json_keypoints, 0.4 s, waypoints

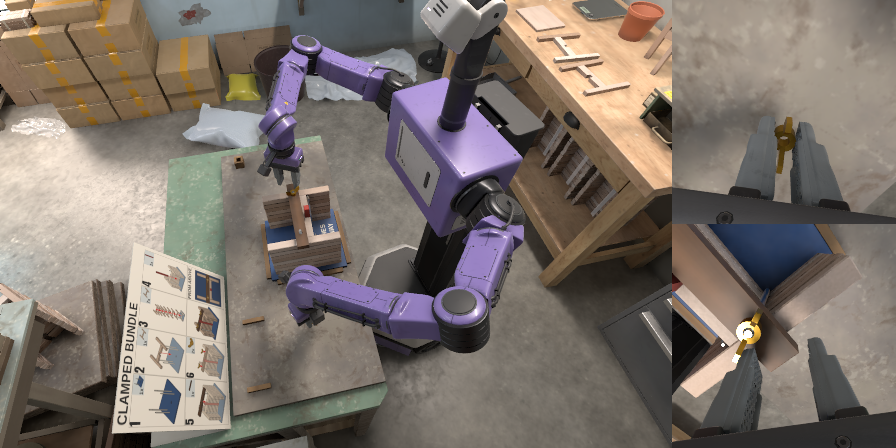R 444 -157 214, 0 0 -100, 79 -62 0, 39. L 514 205 71, 0 0 -100, -98 -20 0, 17. Base. Camera 567 557 1042, -19 -52 -83, -93 38 -2
{"right": {"points": [443.6, -157.8, 333.8, 420.6, -139.0, 213.8, 467.1, -175.6, 213.8]}, "left": {"points": [513.5, 205.2, 190.8, 495.6, 201.5, 70.7, 531.9, 209.0, 70.8]}, "base": [0.0, 0.0, 0.000]}

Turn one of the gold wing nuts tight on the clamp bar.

{"right": {"points": [463.5, -102.8, 334.2, 434.3, -93.3, 214.4, 491.2, -112.2, 214.0]}, "left": {"points": [513.6, 206.2, 190.6, 504.2, 204.0, 70.6, 523.8, 208.0, 70.7]}, "base": [0.1, 0.0, 0.000]}
